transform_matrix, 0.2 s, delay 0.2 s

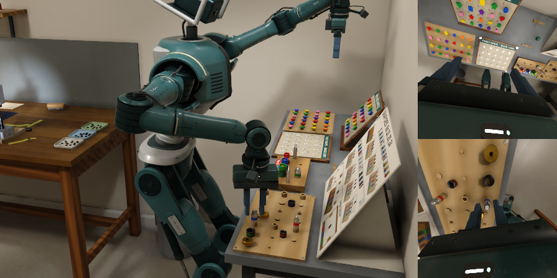R 330 -458 47, 0 0 -100, -96 -29 0, 27. L 501 226 343, 0 0 -100, 0 -100 0, 110. Base. Camera 500 -1527 655, -25 90 -36, 97 26 -1
right matrix: 0.295 -0.956 0.000 0.330 -0.956 -0.295 0.002 -0.458 -0.001 -0.001 -1.000 0.047; gripper: 0.027
left matrix: 1.000 0.001 0.001 0.501 0.001 -1.000 0.000 0.226 0.001 0.000 -1.000 0.343; gripper: 0.110
base: 0.000 0.000 0.000

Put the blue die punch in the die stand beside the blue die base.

right matrix: 0.294 -0.956 0.003 0.330 -0.956 -0.294 0.002 -0.458 -0.001 -0.003 -1.000 0.034
